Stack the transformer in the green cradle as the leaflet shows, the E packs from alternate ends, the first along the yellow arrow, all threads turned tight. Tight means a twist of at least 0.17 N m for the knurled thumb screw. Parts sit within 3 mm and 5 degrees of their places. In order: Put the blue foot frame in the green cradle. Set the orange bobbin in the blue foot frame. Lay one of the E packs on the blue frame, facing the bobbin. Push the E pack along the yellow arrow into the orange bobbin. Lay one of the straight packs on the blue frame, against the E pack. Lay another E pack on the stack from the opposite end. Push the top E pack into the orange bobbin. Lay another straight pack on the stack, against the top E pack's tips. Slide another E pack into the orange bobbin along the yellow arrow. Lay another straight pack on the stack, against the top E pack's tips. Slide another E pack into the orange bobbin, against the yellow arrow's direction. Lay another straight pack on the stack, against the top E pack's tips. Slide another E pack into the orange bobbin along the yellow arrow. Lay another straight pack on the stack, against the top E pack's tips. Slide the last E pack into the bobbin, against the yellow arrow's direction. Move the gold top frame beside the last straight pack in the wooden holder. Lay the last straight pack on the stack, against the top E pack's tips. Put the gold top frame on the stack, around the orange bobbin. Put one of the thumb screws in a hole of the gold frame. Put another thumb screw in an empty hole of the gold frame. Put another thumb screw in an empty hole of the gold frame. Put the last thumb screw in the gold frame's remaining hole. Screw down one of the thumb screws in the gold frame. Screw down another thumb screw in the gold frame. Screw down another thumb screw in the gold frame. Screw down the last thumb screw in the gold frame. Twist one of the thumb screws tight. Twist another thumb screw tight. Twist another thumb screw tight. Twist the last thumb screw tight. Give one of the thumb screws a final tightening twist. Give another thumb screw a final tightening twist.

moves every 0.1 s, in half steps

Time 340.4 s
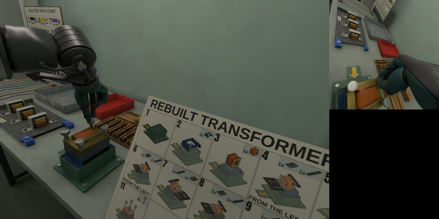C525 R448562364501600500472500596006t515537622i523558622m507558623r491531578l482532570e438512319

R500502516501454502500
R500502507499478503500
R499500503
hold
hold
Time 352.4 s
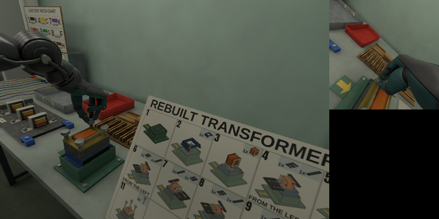C525 R447564365500600500555500584006t515537622i523558622m506558622r491531578l482532571e421514320

R498510501498612501500
R499510503498614501500
R499512503498616501500m500501502
R499512503498616501500
R500510504497616499500
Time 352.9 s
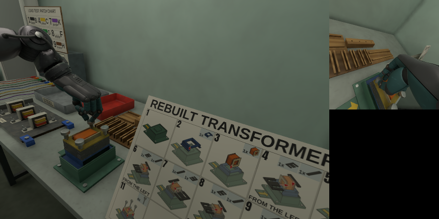C525 R447564365499600500600501490006t515537622i523558622m507557623r491531578l482532571e407514339

R502512503498616501500
R502512503498616501500
R500512504498616501500
R501508506498594501500m499504502
R502500503499548503500
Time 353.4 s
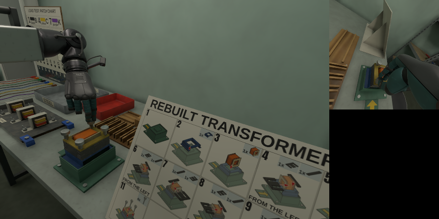C525 R447564366500600500549500413006t515537622i523558622m506558623r491531578l482532571e417514365

R501498502501492502500
R500500500501434502500
R502500499500398500500
R501500497500386500500
R501500497502384499500m501500499
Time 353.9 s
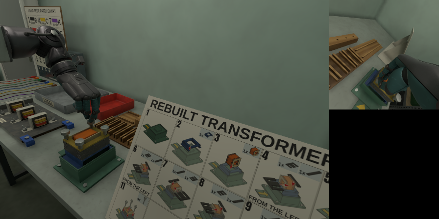C525 R447564366498600499596501470007t515537622i523558622m506560624r491531578l482532571e409513352

R501500497502384499500m501498499
R501500497502384499500
R501500497503386501500m500498499
R503500498503388501500
R504498500504388500500
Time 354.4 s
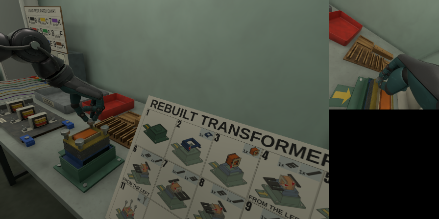C525 R447564365499600498570502571007t515537622i523558622m506560624r491531578l482532571e413513325

R504498500504388500500
R504498500503388501500m500497499
R504500500501386502500m500499500
R506500501502384503500
R506500501502402503500m500501500
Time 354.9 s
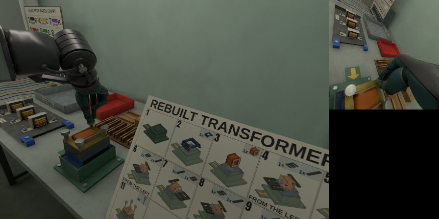C525 R447564365501600500471500596006t515537622i523558622m506557623r491531578l482532571e438513321

R504506500502448503500
R502510499501504502500
R500510500498562501500
R499510498498600501500
R499510498499614503500
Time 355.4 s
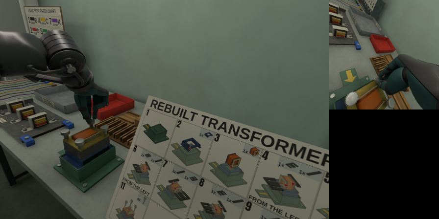C525 R447564365500600500510500599006t515537622i523558622m506558622r491531578l482532571e433514320

R499510498499616503500m500501502
R500510500498612501500
R498510501498612501500
R499512503498614501500
R499512503498616501500
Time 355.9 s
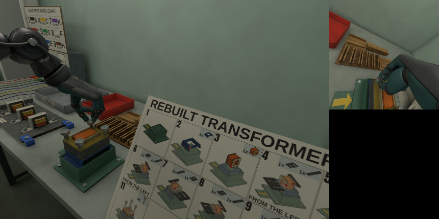C525 R447564365499600500593501538006t515537622i523558622m506558623r491531578l482532571e410514328

R500512504498616501500
R500512504498616501500
R500512504498616501500
R500510504498618501500
R501510506498618501500m500503502
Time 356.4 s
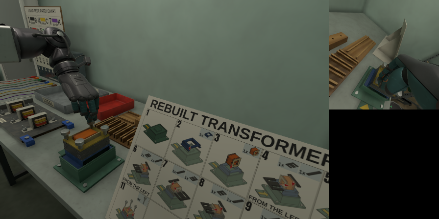C525 R447564365500600500575500434006t515537622i523558622m506557623r491531578l482532571e410514356

R503510505498602501500
R502510503499558503500
hold
hold
hold
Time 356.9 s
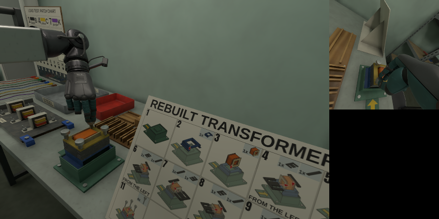C525 R447564366499600500547500412006t515537622i523558622m506557623r491531578l482532571e419514366

R502504503m500503502
R502498503500494500500
R501498502500452500500m501503501
R500500500501408502500
R499500498503390501500
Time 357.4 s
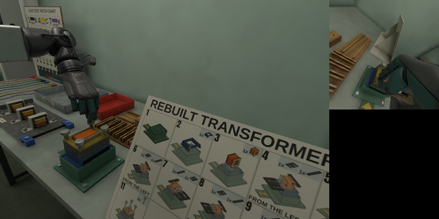C525 R447564366498600499582501443007t515537622i523558622m507560624r491531578l482532571e412513359

R501498497502386499500m500499499
R501498497502384499500m499498499
R501500497502384499500
R502500496503384498500
R503500498504386500500
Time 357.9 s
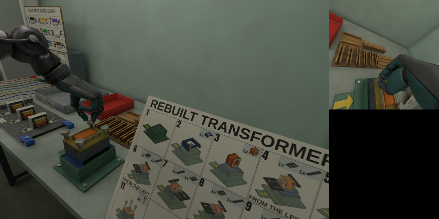C525 R446564365499600498588501548006t515537622i523558622m506559623r491531578l482532571e409513331

R503500498503388501500
R504500500503390501500
R506498499503388501500
R506498499504386502500
R506500501502386503500
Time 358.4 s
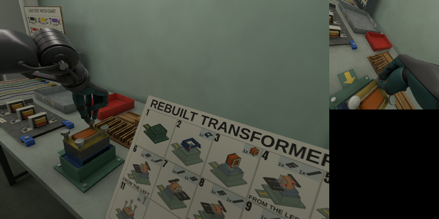C525 R447564365501600499500501600006t515537622i523558622m506558623r491531578l482532571e430513319

R504500502501390502500
R504504502502428503500
R503510501502478503500
R500510500499540503500
R500506500498590501500
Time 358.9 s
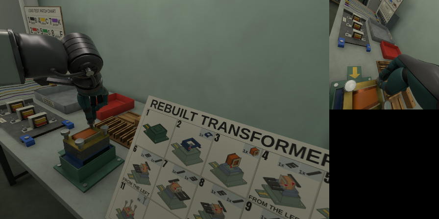C525 R447565365500600500480500598006t514537622i523558622m506559623r491531578l482532571e441514322

R498506501498612501500
R498506501500616500500m500499500
R498506501500614500500
R498506501500612500500
R499506503499612498500i501501500m501498499
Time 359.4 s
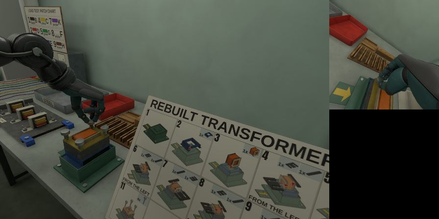C525 R447565365499600499577501564006t514538622i524558622m506559623r491531578l482532571e415514323

R500506504499614498500
R500506504499616498500t501499500
R500506504499618498500i500501500m500497499
R501506506499618498500
R503506505498618501500m499497499
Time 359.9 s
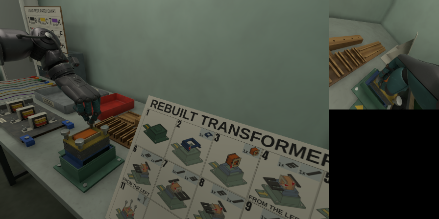C525 R447565365499600500592501460006t514537622i524558622m507559623r491531578l482532571e407514348

R503506505498616501500i500505501
R503504505498612501500t502509497i499501500m499495498r500500498l501500499
R502498503498578501500t503517493i498496499m499491496r500499496l502500497
R504492502498528501500t504524489i498490497m499487494l502499496
R503492501500468500500t503521490r500499496l502499496
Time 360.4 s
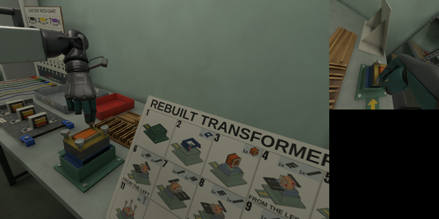C525 R447565366499600500551501414000t515541621i522553620m506559623r492531575l483531567e418514366

R502494499500416500500t503519491i500496499m500488494r500499496l502499496
R502496499500390500500t502514493i500500501m500489495r500499496l501499496
R500498500502384499500t500489504i501502501m501505502r500501503l499502505
R501500497502386499500t499489504m500505502r500501503l499502505
R501500497502386499500
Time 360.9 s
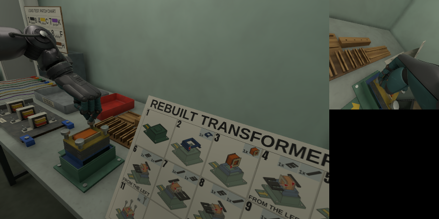C525 R446564366498600499600502501002t515540621i524557622m506557622r492531576l482532568e407513343

R502500499502384499500i500501500r500501502l500501502
R502498499504384500500l500501502
R503498498504388500500
R505498497504390500500
R506500499503388501500
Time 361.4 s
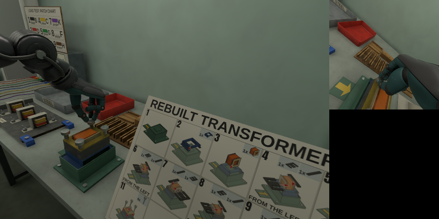C525 R447564365500600499546501589005t515537622i523558622m506558623r492532578l482533570e418513321

R506500501501386502500
R506498501501386502500
R506498501502386503500
R504498502502418503500
R503498501502466503500
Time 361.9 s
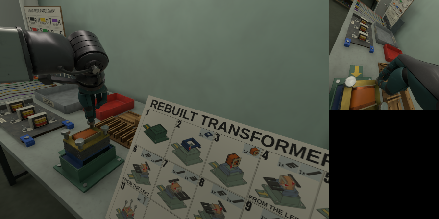C525 R448564365501600500458500591005t515537622i523558622m506558623r492532578l482533570e443513324

hold
hold
R501508502
R501514502500508500500
R501510502500550500500
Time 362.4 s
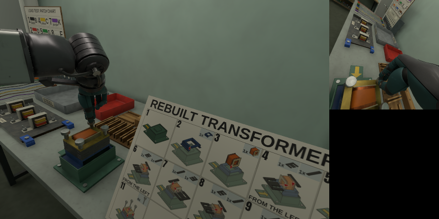C525 R447564365500600501465499594005t515537622i523558622m506557622r492532578l482533570e443514323

R502510499498594501500m500501501
R501508497498612501500m500502502
R499510498498614501500
R498510501500614500500m500502502
R498510501499612498500
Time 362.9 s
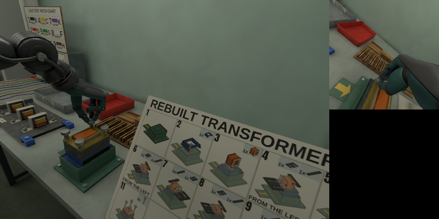C525 R447564365500600500564500577005t515537622i523558622m506557622r492532578l482533570e419514321

R498510501497612499500
R499510503498614501500
R502510503500616500500m500502502
R502510503498616501500
R502510503498616501500
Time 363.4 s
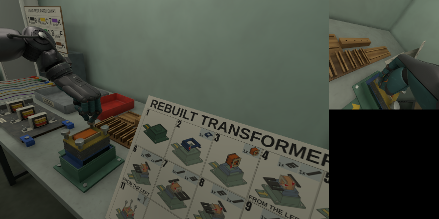C525 R447564365499600500600501490005t515537622i523558622m506557622r492532578l482533570e407514342

R502510503498618501500
R502510503498618501500m501504503
R502510503498610501500
R502504503498572501500m501505503
R502498503499522503500
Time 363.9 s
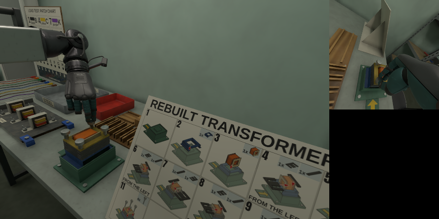C525 R447564366500600500548500412005t515537622i523558622m507557624r492532578l482533570e418514366

R500498500501460502500m500505502
R502500499500410500500m500504501
R501500497500390500500
R501500497502386499500m500502500
R501500497502384499500m500498498
